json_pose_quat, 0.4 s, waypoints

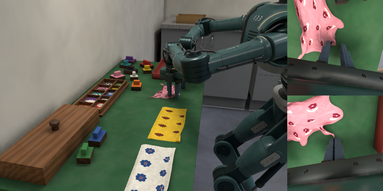R 394 -53 12, 0 0 -100, 1 -100 0, 2. L 423 76 18, -3 -7 -100, -94 34 0, 24. Base. Camera 275 1178 490, 23 -89 -40, -97 -25 0
{"right": {"position": [0.394, -0.053, 0.012], "rotation": [0.002, -1.000, -0.007, -0.002], "gripper": 0.002}, "left": {"position": [0.423, 0.076, 0.018], "rotation": [0.032, 0.576, -0.816, 0.020], "gripper": 0.024}, "base": [0.000, 0.000, 0.000]}

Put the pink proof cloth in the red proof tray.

{"right": {"rotation": [0.003, -1.000, -0.006, -0.002], "gripper": 0.000}, "left": {"position": [0.423, 0.076, 0.013], "rotation": [0.032, 0.576, -0.816, 0.021]}}
